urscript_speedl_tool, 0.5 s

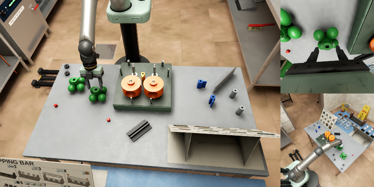R -305 818 624, -3 95 -31, 100 0 -9, 58. Base. Camera 912, -6 82 57, 100 7 0

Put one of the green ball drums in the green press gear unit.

speedl(in_tool([0.010, -0.002, 0.028, 0.00, 0.00, 0.00]), a=5)
rq_move(192)
set_base([0.000, 0.000, 0.000])
